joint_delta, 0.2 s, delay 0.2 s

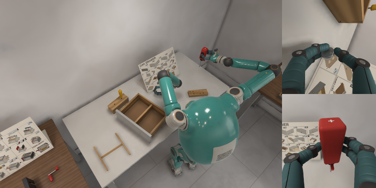R joints 93 112 -81 130 -160 22 -4, 550 -328 335, 92 26 -29, 28 -96 2, 34, tips 0 -21 142, 12 30 148, -12 30 148. L joints 122 17 -127 90 84 -83 -28, 517 140 67, 38 68 -63, 38 50 78, 17, tips 0 19 145, 12 -7 142, -12 -22 147. Torso joints 448. Base. Camera -384 637 1403, 56 -22 -80, -38 -92 -2

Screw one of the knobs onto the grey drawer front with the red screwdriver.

R500501500501499500500485t500539475i500460483m500460484 L495490482541431487273485t500487495i500500500m500520493 B500500500
